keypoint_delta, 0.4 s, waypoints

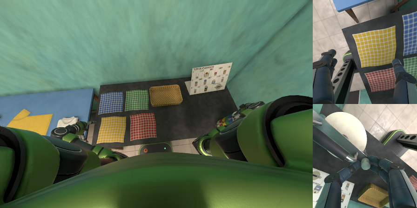R 584 738 254, -5 100 -3, -67 -5 -74, 19, tips 0 -19 145, 12 17 146, -12 17 146. L -497 798 153, 0 100 0, 24 0 97, 126, tips 0 75 145, 12 -74 147, -12 -74 147. Base. Camera 1027, 0 90 43, 100 0 0

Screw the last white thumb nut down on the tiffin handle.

R497500500499499510510500491t500500500 L500500500 B500500500
